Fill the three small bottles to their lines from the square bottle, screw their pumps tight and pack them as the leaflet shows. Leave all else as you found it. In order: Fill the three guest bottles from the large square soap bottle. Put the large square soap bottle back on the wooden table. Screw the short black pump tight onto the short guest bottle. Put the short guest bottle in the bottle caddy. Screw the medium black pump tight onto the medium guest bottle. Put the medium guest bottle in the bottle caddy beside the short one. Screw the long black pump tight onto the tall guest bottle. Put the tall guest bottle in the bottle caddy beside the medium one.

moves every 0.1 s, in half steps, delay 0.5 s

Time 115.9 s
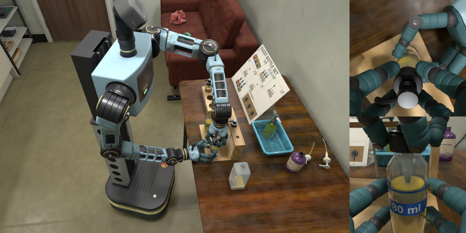C548 R549770433597504523523500403036t519474631i519526631m481526631r481474631e430729410 L550751433500600500406500535013t519514631i519485631m481485631r481514631e538672505

R449496490 L497454504500488498500t500496497i500511496m500513496r500487496
R436494485 L499430508500474500500
R432496485 L498406512500456500500
R443496487 L499388518500440500500t500495498i500510496m500512495r500487495
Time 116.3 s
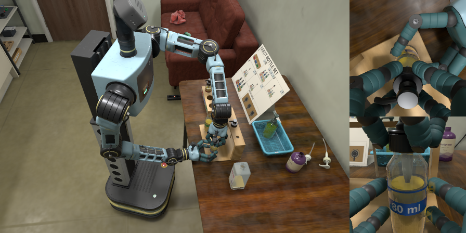C548 R549770433597504523523500403048t519467631i519532631m481532631r481468631e429729410 L550751433500600500406500535009t519511631i519486631m481485631r481515631e538671505

R461498492 L500380524500428500500t499494498i500511495m500514494r500485494
L500386536500414502500t499493498i500512495
L501398557500398502500m500514494
L501416579502384502500e496448576
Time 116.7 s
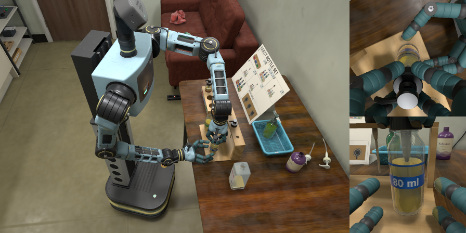C548 R541769431597505523523500403058t519463631i519537631m481537631r481463631e421727408 L550743434500600500404500527006t519511630i519489630m481487631r481513631e539666508

R498498502 L502432600502372502500e491454594
L503452618502366502500e484466609
L503468632502364502500e476478622
L505484645502366502500e464486630
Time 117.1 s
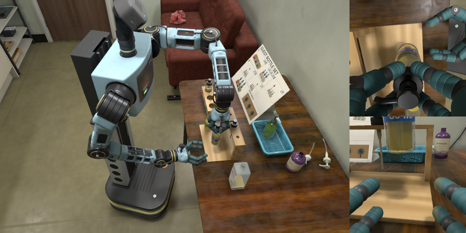C548 R534769430597504523523500403058t519463631i519537631m481537631r481463631e417725407 L550725438501600499401500485004t519510630i519490630m481488631r481512631e539657515

L503492653502366502500e452494632
L503498655502368502500e439500634
L503498657502368502500
L503498655502368502500
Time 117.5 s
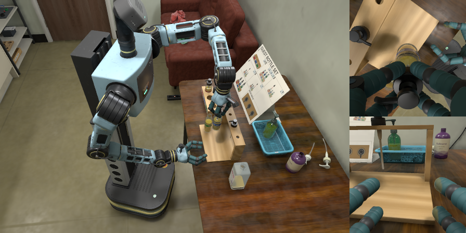C548 R534769430597504523523500403058t519463631i519537631m481537631r481463631e417726407 L551714455501600499436500424004t519510630i519490630m481488631r481512631e537651533

L503500655502368502500
L502508650502370500500
L501518644504376503500
L500534634504384503500
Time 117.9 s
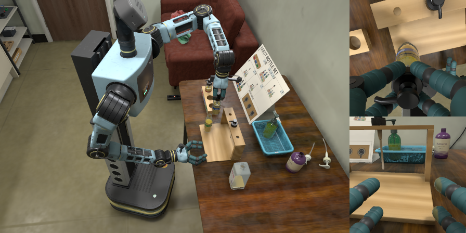C548 R534769430597504523523500403058t519463631i519537631m481537631r481463631e417726407 L552713479500600499506499400004t519510630i519490630m481488631r481512631e528650555

R498500498 L502548622504392503500
L501562606502408500500
L500570585502428500500
L500572561502450500500
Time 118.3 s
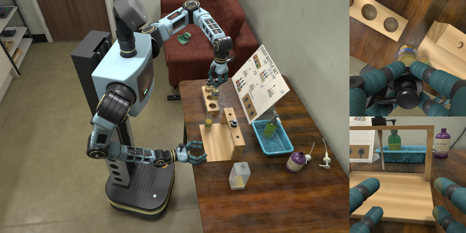C548 R534769430597504523523500403058t519463631i519537631m481537631r481463631e417726407 L553713504500600499572499430004t519510630i519490630m481488631r481512631e513655573

L498574538
L498572524
L497568516502496498500
L498558512
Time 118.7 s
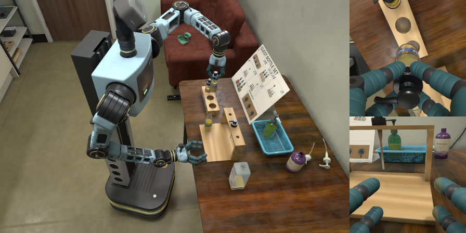C548 R534769430597504523523500403058t519463631i519537631m481537631r481463631e417726407 L554721524500600499598500482004t519510630i519490630m481488631r481512631e502661581

L497540508
L497524504
hold
hold
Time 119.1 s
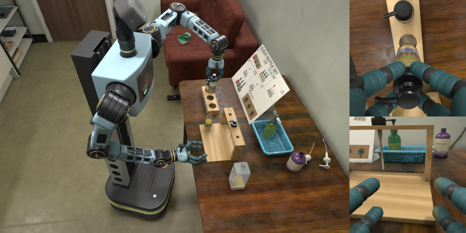C548 R534769430597504523523500403058t519463631i519537631m481537631r481463631e417726407 L554734531499600500600501498004t519510630i519490630m481488631r481512631e500664582

hold
hold
hold
hold
